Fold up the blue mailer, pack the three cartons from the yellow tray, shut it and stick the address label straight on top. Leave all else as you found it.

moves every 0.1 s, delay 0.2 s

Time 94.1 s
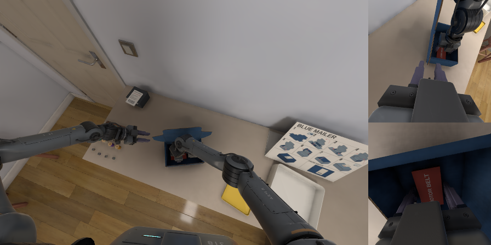C569 R496741286500600500490500600069e554632258 L454693305573568505510496401029e373586261 E505569

R500479500
R501458500
R507454501
R513461498500501500496
R526474495500503500500
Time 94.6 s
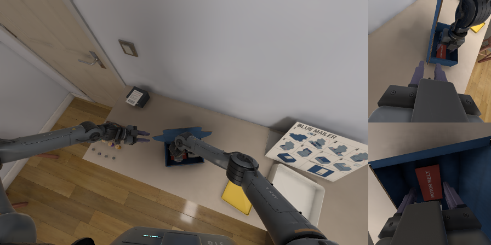C569 R496732286500600500490500600069e559631260 L454693305573568505510496401029e373586261 E505569

R539486494500504500500
R548494492499504499500
R550497492499504500496
R549498492500505500500
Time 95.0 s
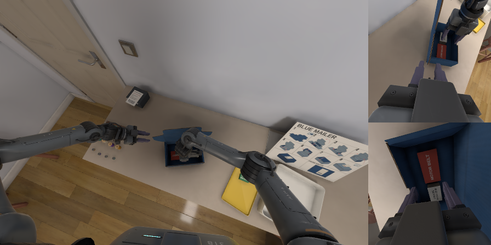C569 R507720284500600501494499600065e574630259 L454693305573568505510496401029e373586261 E505569

R550497492500505500496
R550497492500504500500
R550498491500504500496
R548500488499505500500
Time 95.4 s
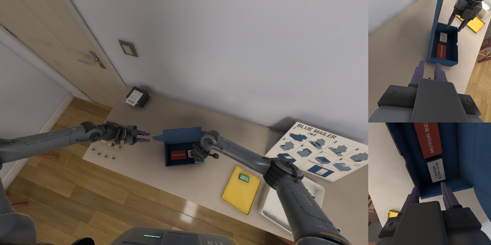C569 R529719281500600500501500600057e595629253 L454693305573568505510496401029e373586261 E505569

R547502486500506500496
R545505482500506500500
R544507478500507500500
R543508476500508500500
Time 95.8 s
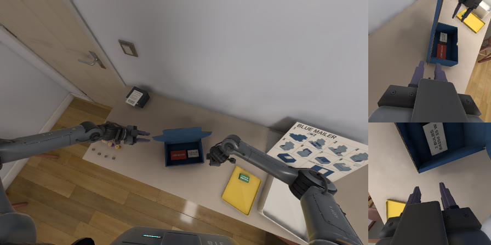C569 R550718276500600500508500600049e613624243 L454693305573568505510496401029e373586261 E505569

R543509475500507500500
R543509475500507500500
R542509475500508500500
R542509475500508500500
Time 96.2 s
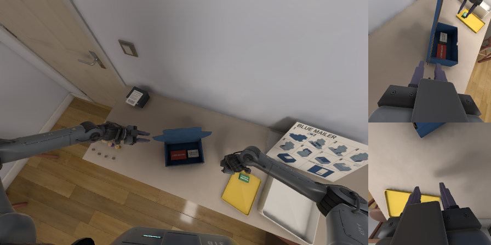C569 R570722266500600500519500598049e627618230 L454693305573568505510496401029e373586261 E505569

R542509475500507500500
R542509476500507500500
R541511478500507500500e513481485
R532516489500505500500
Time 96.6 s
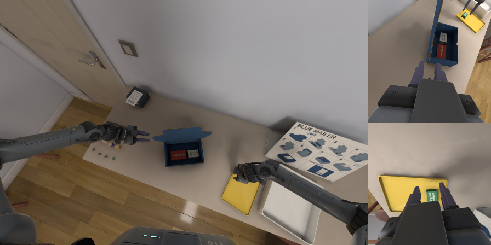C569 R588726255500600500530500595049e636609218 L454693305573568505510496401029e373586261 E505569

R522519501
R509513504500501500500
R503504501
hold
